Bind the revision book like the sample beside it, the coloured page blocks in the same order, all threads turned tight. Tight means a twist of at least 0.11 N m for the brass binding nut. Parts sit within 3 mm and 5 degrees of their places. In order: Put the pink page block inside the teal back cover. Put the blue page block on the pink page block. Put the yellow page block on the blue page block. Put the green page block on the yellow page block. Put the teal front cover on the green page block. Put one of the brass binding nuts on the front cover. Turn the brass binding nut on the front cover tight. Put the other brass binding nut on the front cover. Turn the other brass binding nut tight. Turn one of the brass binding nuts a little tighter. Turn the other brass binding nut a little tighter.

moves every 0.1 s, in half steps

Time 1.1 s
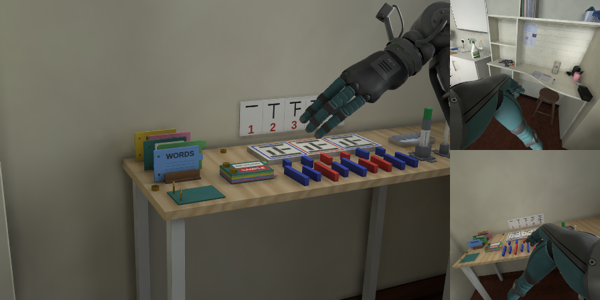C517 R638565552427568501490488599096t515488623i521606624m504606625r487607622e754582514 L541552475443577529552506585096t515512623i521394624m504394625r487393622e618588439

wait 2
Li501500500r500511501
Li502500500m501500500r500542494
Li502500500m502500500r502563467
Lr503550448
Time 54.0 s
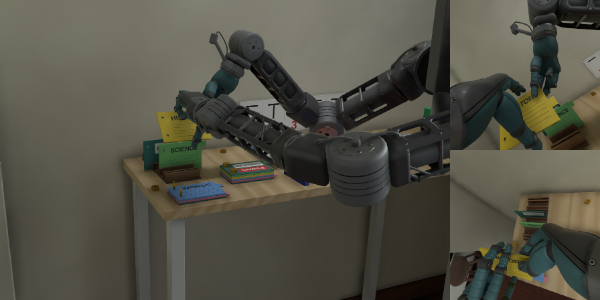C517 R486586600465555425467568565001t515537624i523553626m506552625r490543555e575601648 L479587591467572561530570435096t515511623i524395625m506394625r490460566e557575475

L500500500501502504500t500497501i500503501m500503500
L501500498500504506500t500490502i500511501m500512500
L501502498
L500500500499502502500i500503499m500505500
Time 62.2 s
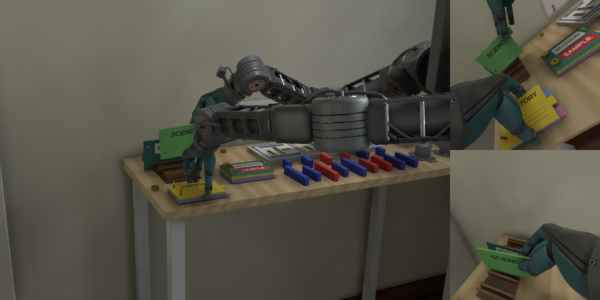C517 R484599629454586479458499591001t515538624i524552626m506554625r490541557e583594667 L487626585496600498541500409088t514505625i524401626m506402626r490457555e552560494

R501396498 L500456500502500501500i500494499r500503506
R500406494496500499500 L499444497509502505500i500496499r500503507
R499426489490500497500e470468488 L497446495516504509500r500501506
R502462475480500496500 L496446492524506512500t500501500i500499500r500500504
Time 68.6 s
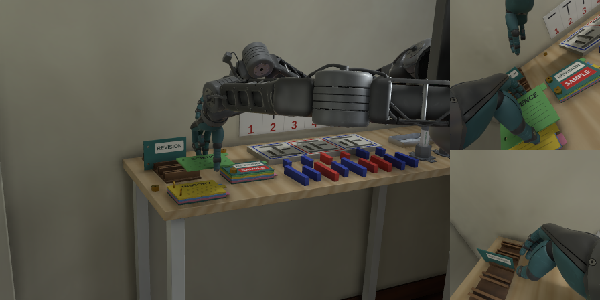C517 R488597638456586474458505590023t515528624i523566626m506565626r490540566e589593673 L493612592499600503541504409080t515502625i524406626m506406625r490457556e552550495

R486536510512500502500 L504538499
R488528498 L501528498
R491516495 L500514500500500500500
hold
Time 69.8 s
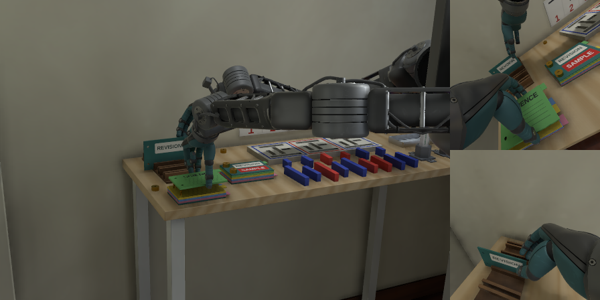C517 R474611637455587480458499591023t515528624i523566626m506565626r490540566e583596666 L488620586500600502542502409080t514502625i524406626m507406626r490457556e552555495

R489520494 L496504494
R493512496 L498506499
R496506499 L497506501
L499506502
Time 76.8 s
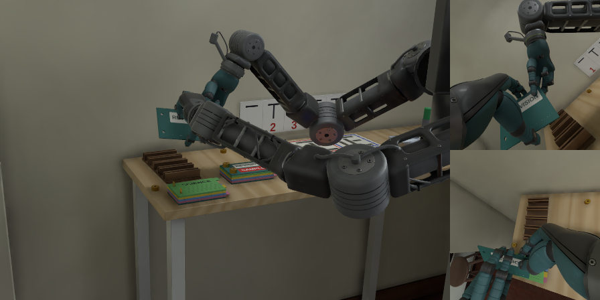C517 R486586600464555425467568566000t515539624i524552626m507553625r490543556e575602648 L478587590464567565513573432084t515503624i524404626m506404625r490460566e559582478

L500500500501498498500t500489501i500505500m500505500r500500497
Lt501484501i500507501m500507500
Lt501486501r500500497
Lt501486501i499508501m500508500r500500497
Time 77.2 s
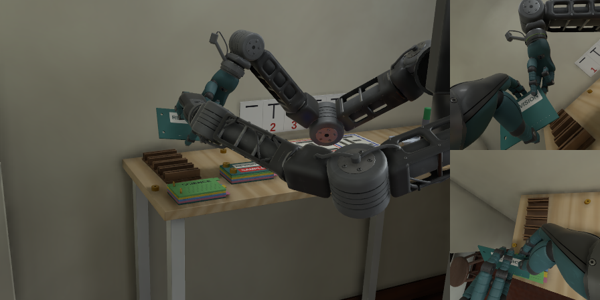C517 R486586600464555425467568566000t516539624i524552626m507553625r490543556e575602648 L478587590464567565514573433080t515500625i524405626m506405625r490460564e559581478

Rt502509497i498496499m499496499 Lr500500497
R500500500499502497500t501503499i499499499m500499499 Lr500500497
R500500500497504497500t500499500i500501500m500501500 Lt501485501r500499497
Rt500497500i501503500m500503500
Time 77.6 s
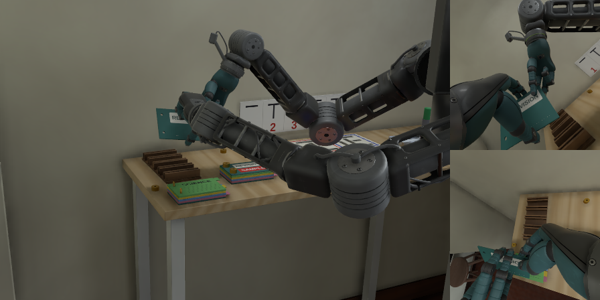C517 R486586600464555425468569565001t515538624i524553626m507553625r490543556e575602647 L478587590464567565514573433080t515501625i523405626m506405625r490460559e559581478

Rt500495500i501505500m500505500 Li500507501r500499498
Rt500483500i500516500m500517500r500498504
R501498503t500487500i500514500m500515500r500497506 Lr500499498
R509486518502498501500t500492500i499511500r500498507
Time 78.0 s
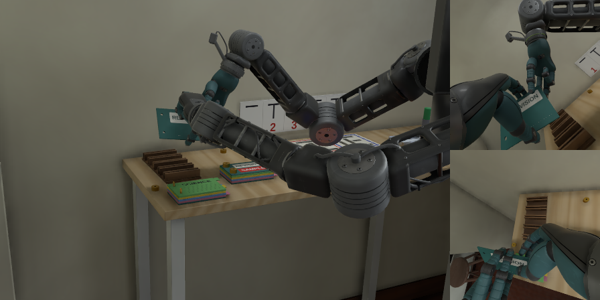C517 R486586600464555425469569565028t515525625i524566626m507568625r490541560e575602647 L478587590464567565514573433080t515501625i524405626m506405625r490458557e559581478

R516474535503496503500i499504500r500499506e507490530 L502502501499500497500
R519472546503494505500r500500504e511488537 L509512505488498492500
R517478545505492504500e515484545 L517524507478496484500
R512492540511484506500e517478552 L520530504472496483500
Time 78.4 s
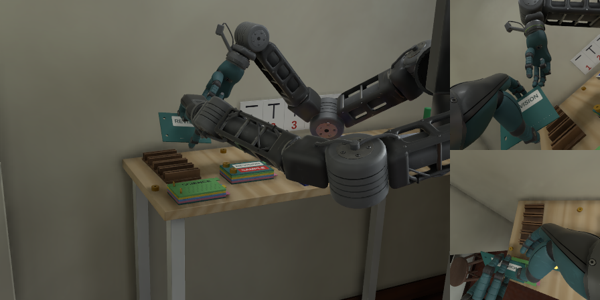C517 R490581609466556425464566566033t515523625i524570626m507571625r490540566e577599655 L481590591467574559519566427080t515501625i524405626m506405625r490458556e557574477

R507504536517476507500e520480548 L520534502471496480500e481408500
R505514535520472509500e521488538 L520534504471494480500e486412512
R504518533520472509500e521492532 L520532504471494480500
R504518533520470509500 L521534507471496480500
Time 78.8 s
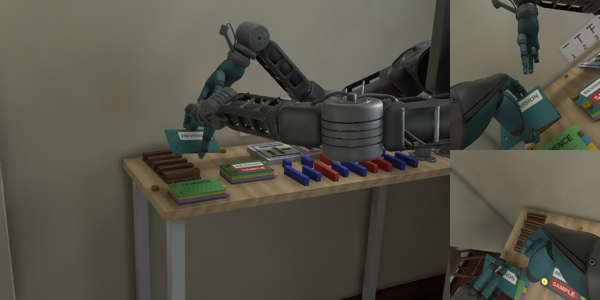C517 R492584616476565427448555566033t515523625i524570626m507571625r490540566e581596664 L485598591477589540530545416080t515500625i524405626m506405625r490458556e553557479

R504518533522470509500 L519532506471496480500
R504516535522470511500 L519532506470494482500
R504516535520470509500 L521534507470494482500
R504516533520470509500 L519536506472496483500
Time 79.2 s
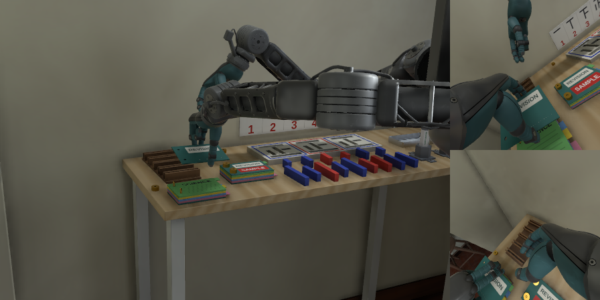C517 R493588624488575434430541559033t515523625i524570626m507571625r490540566e586594669 L490606591489598519538521410080t515500625i524405626m506405625r490458556e552548487

R505518531522470511500 L517536507474496483500
R506518533522472511500 L513538504481496488500e500494538
R506518533522472509500 L510542503490498493500e500504525
R505518531520470509500 L502536501495500496500
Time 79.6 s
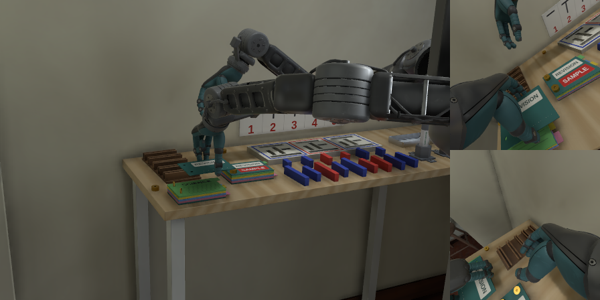C517 R495592632496584446416526547033t515523625i524570626m507571625r490540566e590592675 L493615592498600504541505409080t515500625i524405626m506405625r490458556e552548495

R503518530520470509500e517500512 L500526500
R505516531522470509500
R505518531522470509500 L500504500
R507518532522470509500
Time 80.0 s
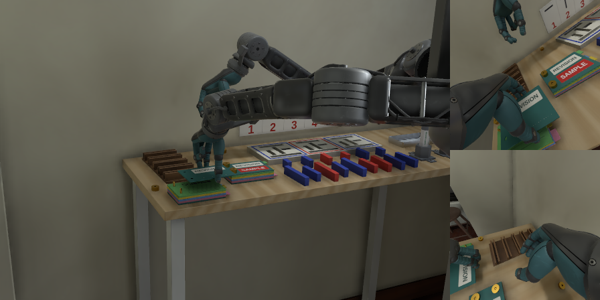C517 R496596639502591459406515529033t515523625i524570626m507571625r490540566e594592678 L493618592499600503541504409080t515500625i524405626m506405625r490458556e552550496

R507516532520470511500
R507518532520470511500
R507518532522472509500
R507518532522472509500
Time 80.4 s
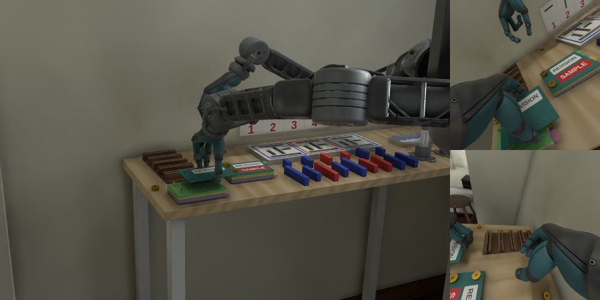C517 R497600646502597475401505509033t515523625i524570626m507571625r490540566e599590682 L493618592499600504541504409080t515500625i524405626m506405625r490458556e552550496

R507518530520470509500
R507518532520470509500
R507518532522470511500
R507520532522470511500
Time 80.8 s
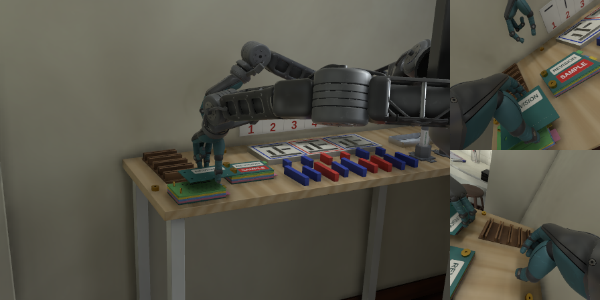C517 R499604654499600491401498486033t515523625i524570626m507571625r490540566e604588685 L493618592499600504541504409080t515500625i524405626m506405625r490458556e552550496

R509520530522470509500 Lt500486501r500499500
R509518532522472509500
R507518532520470509500
R507518532520470509500
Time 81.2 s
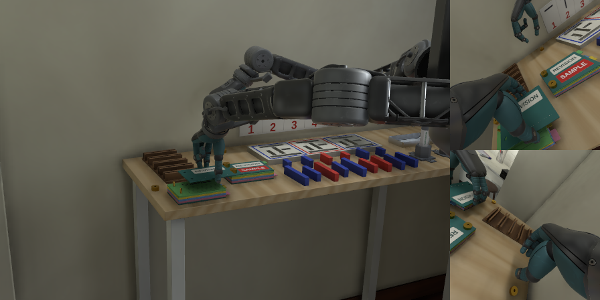C517 R500608661493600506407496463033t515523625i524570626m507571625r490540566e609586688 L493618592499600504541504409080t515501625i524405626m506405625r490457556e552550496

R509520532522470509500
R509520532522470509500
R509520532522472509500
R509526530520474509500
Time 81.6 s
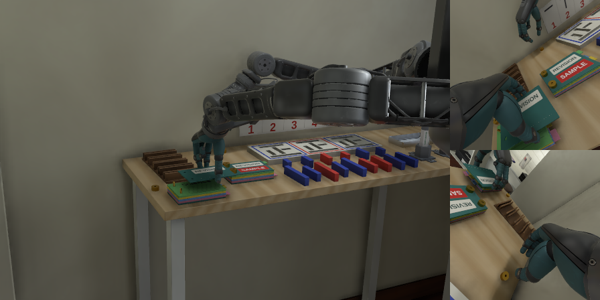C517 R502613668484597519418498443033t515523625i524570626m507571625r490540566e614583691 L493618592499600504541504409080t515501625i524405626m506405625r490457556e552550496

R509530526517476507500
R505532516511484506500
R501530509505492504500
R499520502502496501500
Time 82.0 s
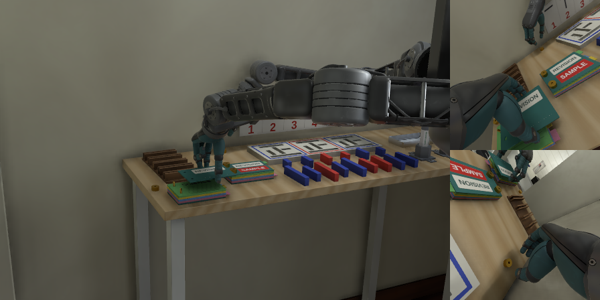C517 R503619672477594525426500433033t515523625i524570626m507571625r490540566e618583691 L493618592499600504541504409080t515501625i524405626m506405625r490457556e552550496

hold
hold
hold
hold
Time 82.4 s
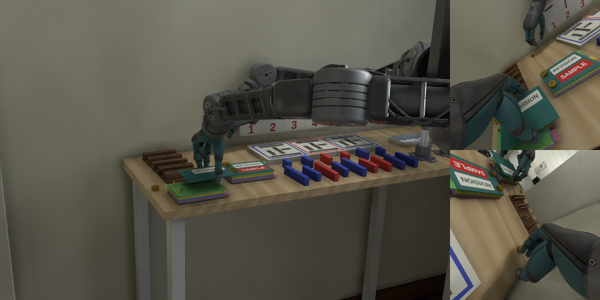C517 R503620672477594525427500432033t515523625i524570626m507571625r490540566e618583691 L493618592499600503541504409080t515501625i524405626m506405625r490457556e552550496

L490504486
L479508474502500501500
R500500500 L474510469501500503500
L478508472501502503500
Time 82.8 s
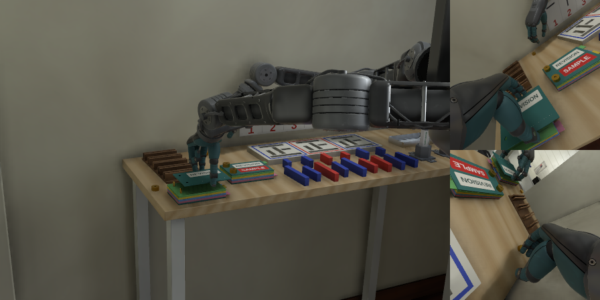C517 R503620672477594525427500432033t515523625i524570626m507571625r490540566e618583691 L490620588498600504541505409080t515501625i524405626m506405625r490457556e552552494

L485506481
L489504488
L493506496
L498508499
